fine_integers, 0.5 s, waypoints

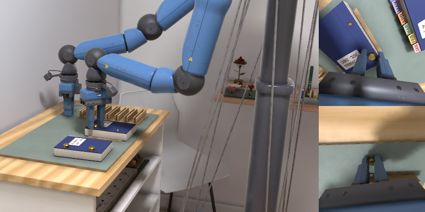R 627 -57 884, 0 0 -100, 7 -100 0, 16. L 461 135 913, 0 0 -100, 73 69 0, 27. Base. Camera 11 1573 1412, 16 -95 -27, -98 -17 4
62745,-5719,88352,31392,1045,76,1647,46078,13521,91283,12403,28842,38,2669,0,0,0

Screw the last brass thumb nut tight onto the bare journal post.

62750,-5725,88342,31379,1042,-31,0,46034,13487,91258,-4488,31066,-68,2668,0,-31,-3
